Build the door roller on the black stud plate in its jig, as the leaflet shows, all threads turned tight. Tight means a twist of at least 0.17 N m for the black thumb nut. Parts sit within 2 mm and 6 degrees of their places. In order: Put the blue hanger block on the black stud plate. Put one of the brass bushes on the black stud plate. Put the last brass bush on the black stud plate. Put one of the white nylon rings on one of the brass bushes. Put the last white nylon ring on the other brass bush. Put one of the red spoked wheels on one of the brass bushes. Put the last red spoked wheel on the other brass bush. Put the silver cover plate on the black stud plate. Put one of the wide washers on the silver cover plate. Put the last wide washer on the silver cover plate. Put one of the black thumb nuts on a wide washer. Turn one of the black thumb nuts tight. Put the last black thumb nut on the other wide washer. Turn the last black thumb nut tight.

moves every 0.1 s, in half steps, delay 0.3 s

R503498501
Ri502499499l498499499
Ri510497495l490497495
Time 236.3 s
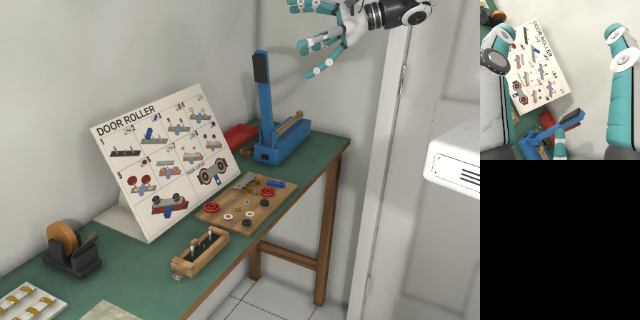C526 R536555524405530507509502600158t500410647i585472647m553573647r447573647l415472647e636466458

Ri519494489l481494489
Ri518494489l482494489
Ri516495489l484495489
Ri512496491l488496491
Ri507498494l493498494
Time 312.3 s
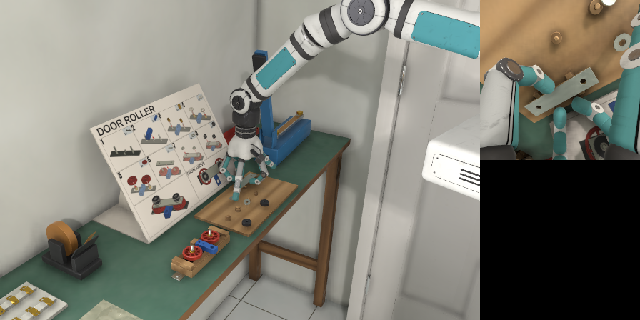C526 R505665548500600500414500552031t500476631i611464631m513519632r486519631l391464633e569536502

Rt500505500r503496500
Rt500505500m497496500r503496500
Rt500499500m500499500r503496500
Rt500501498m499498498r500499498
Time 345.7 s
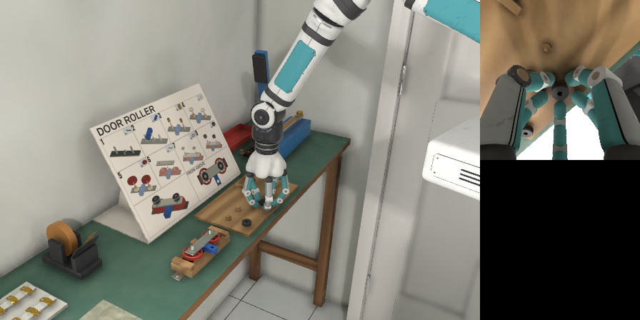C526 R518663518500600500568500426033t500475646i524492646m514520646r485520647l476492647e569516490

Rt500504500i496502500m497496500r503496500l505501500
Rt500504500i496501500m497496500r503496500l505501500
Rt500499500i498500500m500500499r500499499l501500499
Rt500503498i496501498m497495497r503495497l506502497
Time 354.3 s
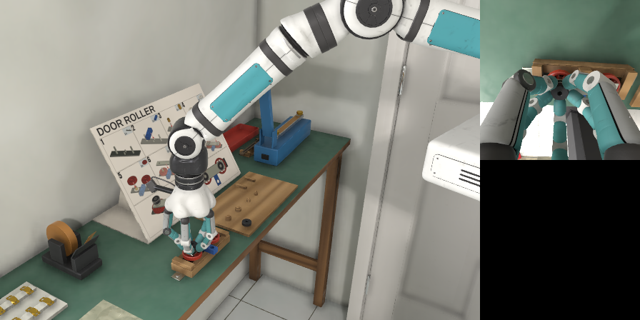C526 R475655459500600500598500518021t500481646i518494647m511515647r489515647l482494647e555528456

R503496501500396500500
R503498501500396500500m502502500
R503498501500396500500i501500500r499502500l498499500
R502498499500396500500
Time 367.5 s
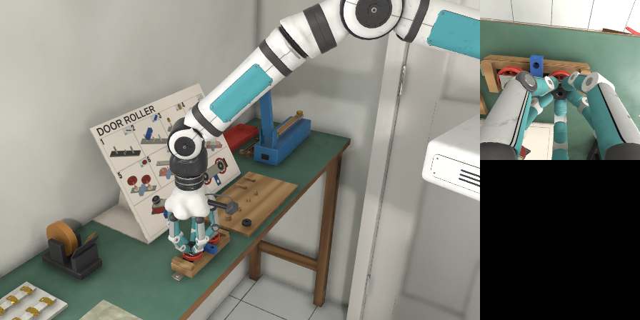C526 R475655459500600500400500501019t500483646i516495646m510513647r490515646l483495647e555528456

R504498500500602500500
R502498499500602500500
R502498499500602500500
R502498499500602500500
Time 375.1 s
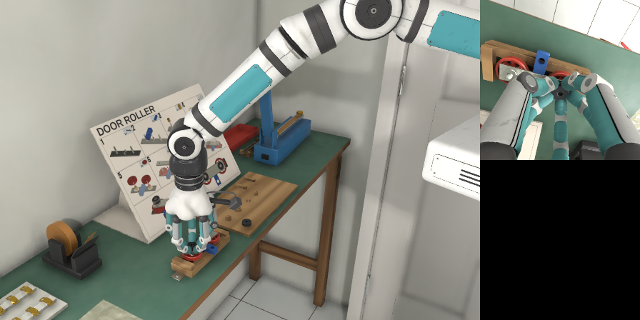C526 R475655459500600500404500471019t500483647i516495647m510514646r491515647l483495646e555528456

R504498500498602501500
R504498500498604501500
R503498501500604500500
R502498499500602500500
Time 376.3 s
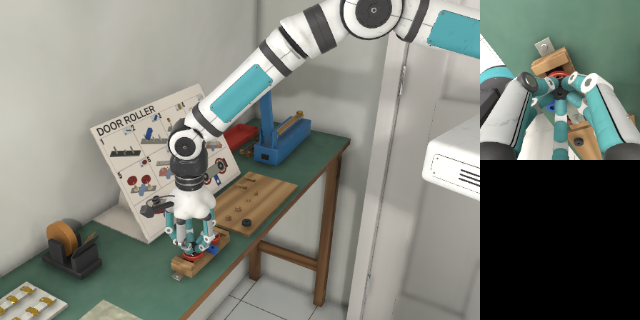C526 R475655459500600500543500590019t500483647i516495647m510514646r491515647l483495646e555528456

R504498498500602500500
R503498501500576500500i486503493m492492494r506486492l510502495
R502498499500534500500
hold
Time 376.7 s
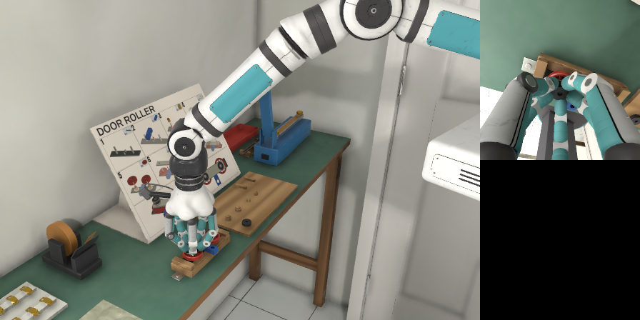C526 R475655459500600500594500535019t500483647i516495647m510514646r491515647l484495646e555528456

R504498498
Ri487503493m494492495r507488493l510503495
R504498500501498502500t500505498i494502497m497496498r504494497l505502498
R503498501501494502500t500500499i500501500m500501500r500500501l500501500
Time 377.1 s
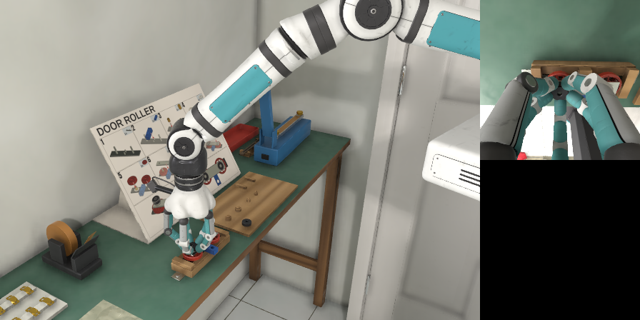C526 R475655459500600500599500511019t500483647i516495647m510514646r490514647l483494646e555529456

R502498499500484500500t500499500i501500500r500501500l499500500
R504498498500472500500m500501500r500501500
R504498500500448500500t500499500i500499499m501500499r500501499l499500499
R503498501500418500500t500499499i501499499m501501499r499501499l498500499
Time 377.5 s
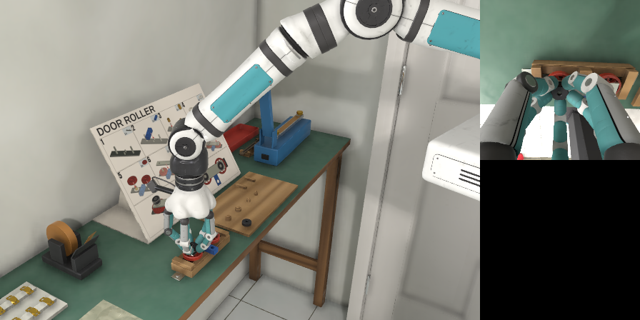C526 R475655459500600500599500517021t500482647i518495648m510516646r489516648l482494647e555528456

R503498501500400500500t500495499i505498499m504504499r497504499l495499499
R502496499500396500500t500495499m504504500l495499500
R502496499500396500500t500497500i503499500m503502501r498502500l497499501
R502496499500396500500m501500501l500500501
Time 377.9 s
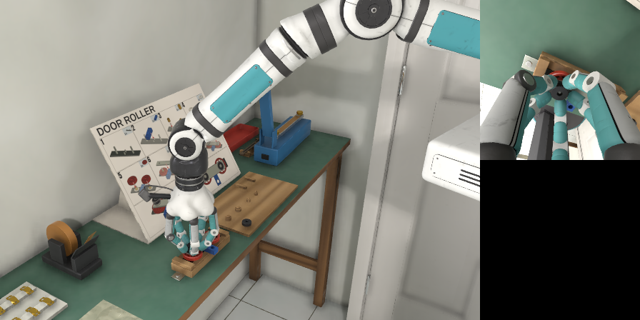C526 R475655459500600500575500566025t500480647i519494647m511517645r489517647l480493646e555528456

R503496501500394500500
R503496501500394500500
R503498501500396500500
R502498499500396500500
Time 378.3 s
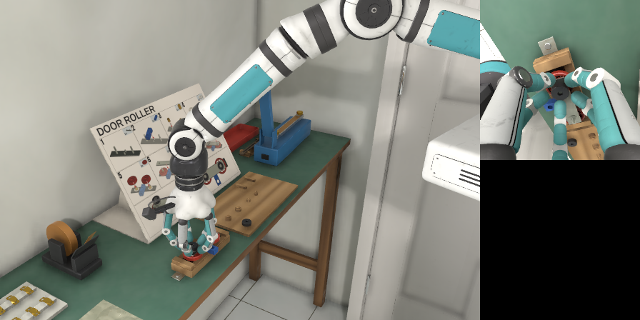C526 R475655459500600500506500600031t500477647i522493647m514519646r487519647l478493646e555528456

R502496499500396500500
R504496500500396500500
R504496500500396500500
R503498501500394500500
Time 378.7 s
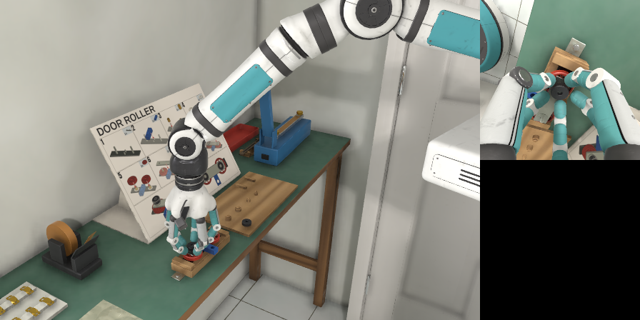C526 R475655459500600500433500574031t500477647i522493647m514519646r487519647l478493646e555528456

R502498499500394500500
R502498499500396500500
R502496499500396500500
R503496501500396500500
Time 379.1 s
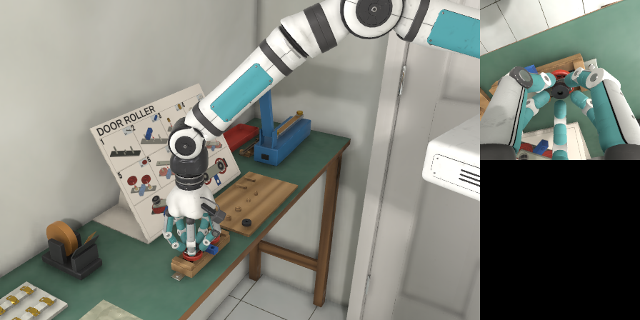C526 R475655459500600500400500505031t500477647i522493647m514519646r487519647l478493646e555528456

R503496501501396502500
R502496499501396502500
R504498498502394499500
R504498500502394499500
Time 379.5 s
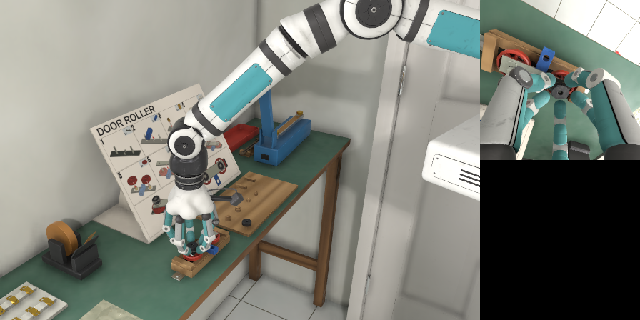C526 R475655459500600500420500441031t500477647i522493647m514519646r487519647l478493646e555528456

R503498501500396500500
R502496499500396500500
R504496498500396500500
R502496499500396500500
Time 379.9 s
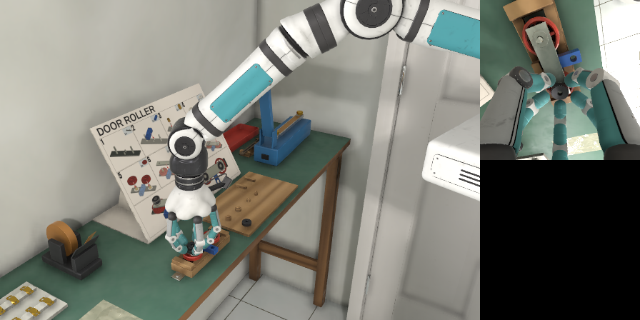C526 R475655459500600500496500400031t500477647i522493647m514519646r487519647l478493646e555528456

R503496501500396500500
R503498501500394500500
R503496501500394500500
R503496501500408500500
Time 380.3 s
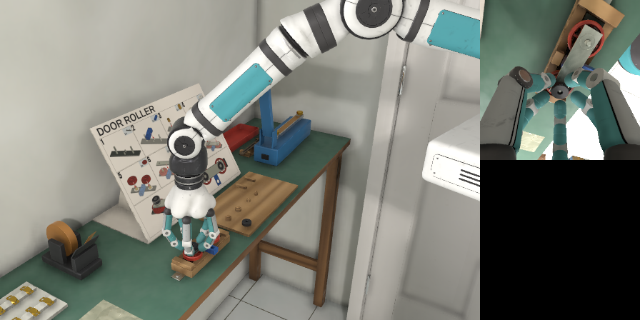C526 R475655459500600500568500426031t500477647i522493647m514519646r487519647l478493646e555528456

R504496498499448503500
R504498498
hold
hold
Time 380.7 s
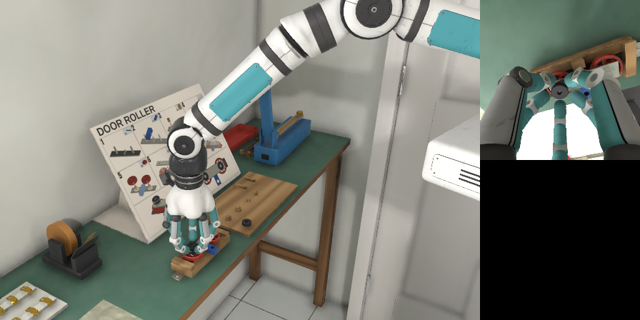C526 R475655459500600500598500480031t500477647i522493647m514519646r487519647l478493646e555528456

R503498501500504500500t500502500i498500500m499499500r502497500l502501500
R503498501500508500500t500505500i495501500m497497500r503495500l504502500
R503498501500514500500l504502500
R504498498500520500500t500505500i495502500m497497500r503495499l505502500
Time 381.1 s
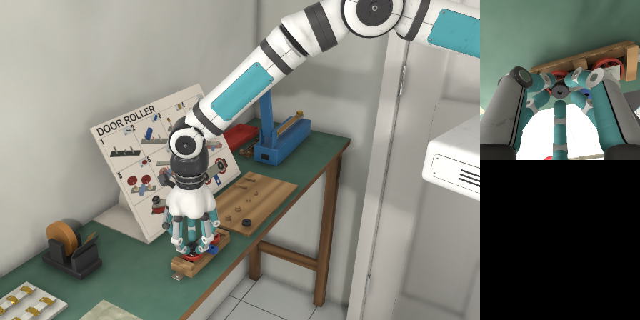C526 R475655459499600500598501479030t500477647i522493647m514518646r487519647l479493646e555527456

R504496498500534500500t500505500i495502500m498496500r501499499l505501500
R502496499500550500500t500501500i499500500m498496500l500499500
R503498501500574500500t500500499m499498500l499499499
R504500500500594500500t500505497i492503495m496495496r505493496l508502496
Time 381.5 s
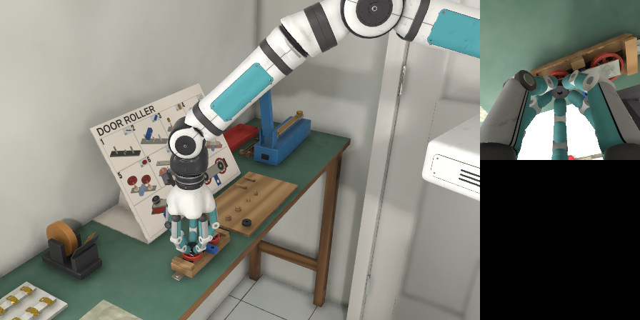C526 R475654459500600500593500463021t500482647i518494647m511515647r490515647l482495647e555527456

R503498501500600500500t500510495i486506492m492491493r508488493l514505493
R502498499500602500500t500514493i483507490m490488490r510484490l519506490
R502498499500604500500i484506491l517506491
R502500499500604500500t500509495i488503493m493492494r506487493l512504493
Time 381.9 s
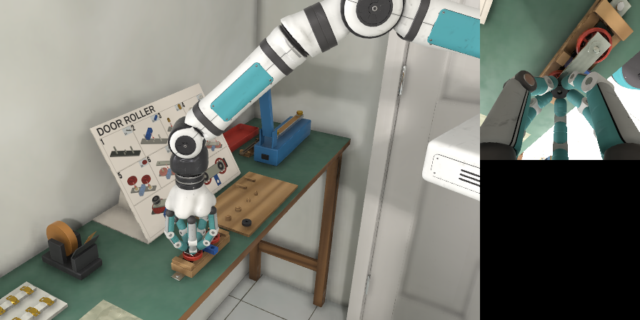C526 R475655459500600500553500415019t500483646i516494646m510513646r491515646l484495646e555528456

R504504500500602500500t500502499i493502496m496496497r503493496l507502496
R504504500500602500500t500503499i491503496m495495497r504492496l508503496
R504504500500604500500t500504498i490503495m495494496r505492495l509503495
R504504500500604500500t500505498i489504494m494493495r506490494l510503494
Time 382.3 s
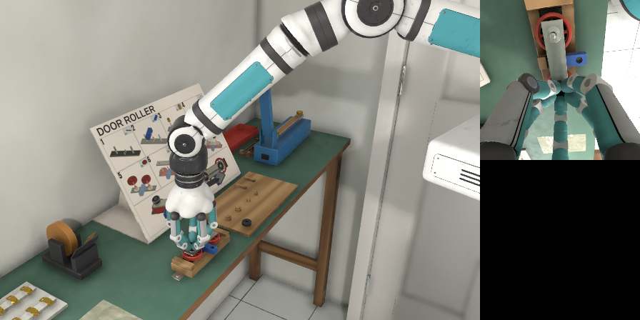C526 R475654459500600500478500402011t500488644i513496645m509511644r493512645l487496645e555527456

R504506500498602501500t500506497i488504493m493492494l511504493
R504506500498602501500t500506496i487504492m493491493r507489492l512504492
R504506500500604500500
R504506498500604500500
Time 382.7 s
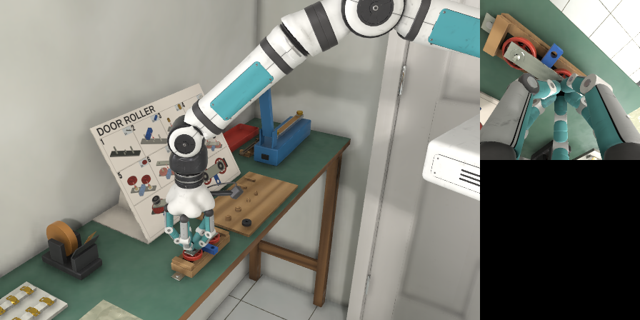C526 R475654459500600500416500446011t500488644i513496645m509511644r493512645l487496645e555527456

R504504500500602500500
R504504500498602501500
R504506500498604501500
R504506498500604500500
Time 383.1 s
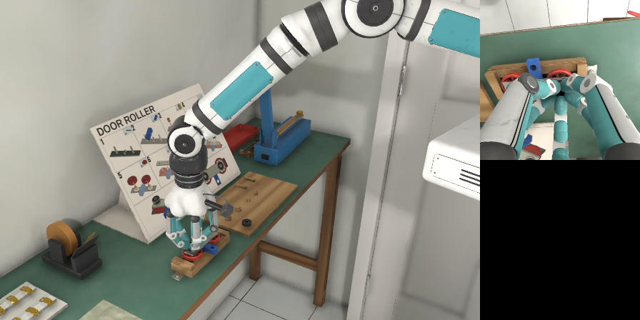C526 R475654459500600500402500520011t500488644i513495645m509511644r493512645l487496645e555528456

R504506498500604500500
R504506498500604500500
R504506498500604500500
R504506498500604500500
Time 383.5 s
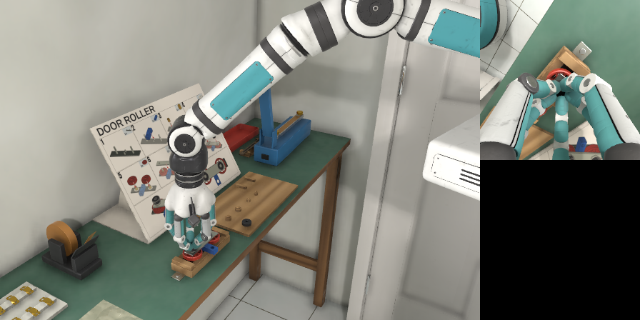C526 R475654459500600500444500583011t500488644i513494645m510510644r495513645l486498645e555528456

R504506500500598500500
R504506500500564500500
R504506500500526500500
Rt500507497i488508492r502485493l515499493
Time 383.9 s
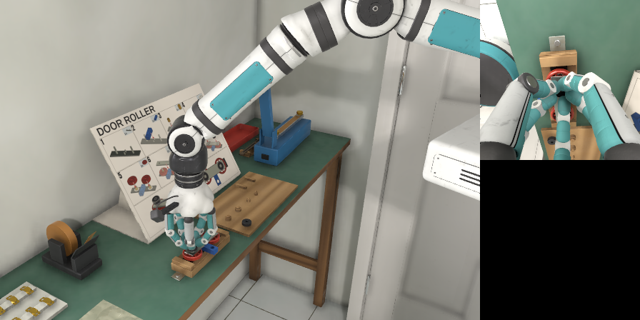C526 R475654459500600500508500600012t500488644i512492645m512509644r497515645l486500645e555528456

Rm489493493l515498492
R504506500500504500500
R504506500500538500500r502485492
R504506500500580500500
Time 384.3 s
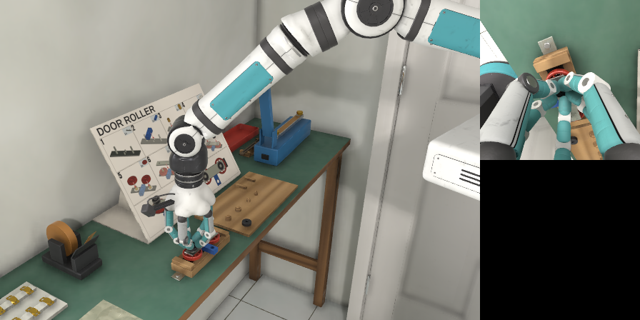C526 R475654459500600500527500596012t500488644i512492645m512508644r498515645l486501645e555528456

R504506500500600500500
R504506500500606500500
R504506500502608499500
R506506499501604497500
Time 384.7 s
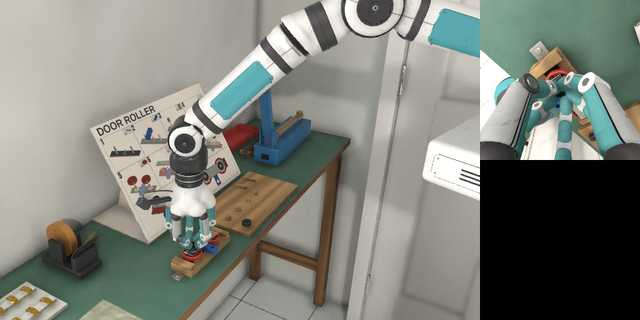C526 R475654459499600500569501573012t500489644i512492645m514507644r501516644l485504645e555527456

R505506498499570498500
hold
Rr499495498
hold
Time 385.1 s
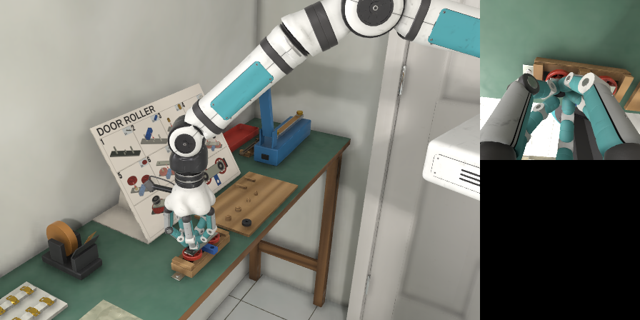C526 R475654459499600500599501517009t500489644i512492645m514505643r502510641l485508644e555527456

Rm490493494r498499501l514495493
Rt500502498i493506495m493497497r495503503l509494496
R506506499500496500500t500493501i504502499m499505501r489511507l499492500
R506506499500492500500t500486503i512500502m504512503r485518509l490489503
R504504498499492498500t500485503i513499502m505513503r485518508l488489503
R504502498499492498500t500486503i513498502m502512502r488513505l491494502
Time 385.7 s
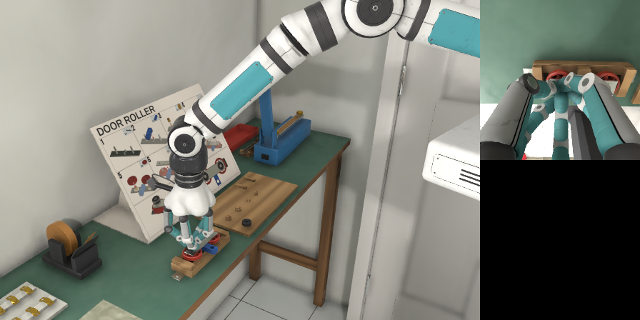C526 R475654459499600500599501512005t500488643i512493644m514506643r500503638l485508643e555527456

R506500499500492500500t500495501i506499501m499507501r488513506l496493501
R506490499501488502500t500500501i502500501r488513507
R506476499501480502500t500502500r490512506
R508472503502454510500i499500500r499502501
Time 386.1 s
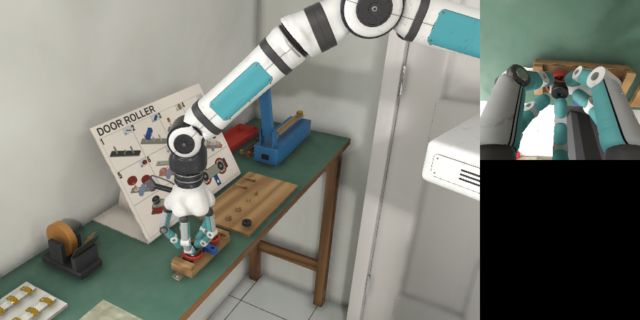C526 R475654459500600500598500518032t500472647i525492646m516520646r490515642l475496646e555527456

R510480509505428515500r503497499
R514488511509416520500
R514490511512414523500
R516492512515414524500
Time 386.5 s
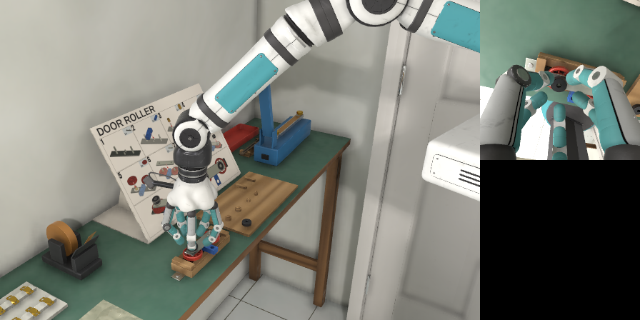C526 R476650460495600501591505542039t500474647i525492647m515521646r481525648l475492646e557523456

R517492514520416524500
R518492516524418524500
R518494516526424524500
R517496514522450519500
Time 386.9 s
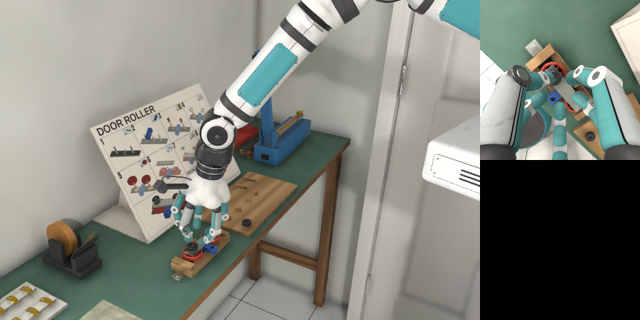C526 R478649463475597502539508592036t500474647i525492647m515521646r484521647l475492646e562511457

R513496510511478515500
R509496505503492512500
R509498505502494510500
R511498510504496509500
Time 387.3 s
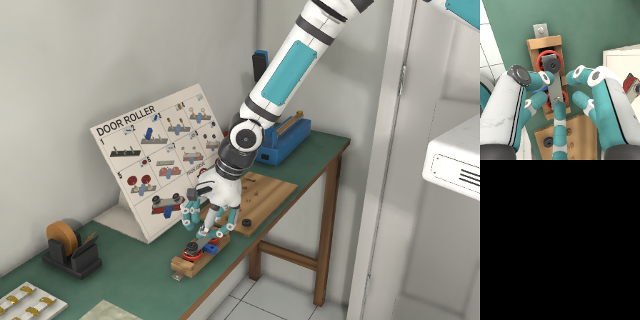C526 R481648466460591504501496600036t500474647i525492647m515521646r484521647l475492646e565507458

R513498514507498510500
R510496513505496511500
R510496509504496509500
R510496507504496509500
